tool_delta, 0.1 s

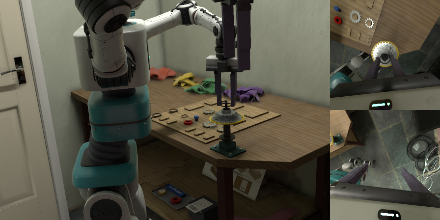R 140 190 885, 0 100 0, 6 0 -100, 128. L 184 461 1406, -1 100 0, 91 1 -41, 40. Base. Camera 650, -3 32 95, 100 8 0

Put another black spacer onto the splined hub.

R500500500 L500500509500500500490 B500500500
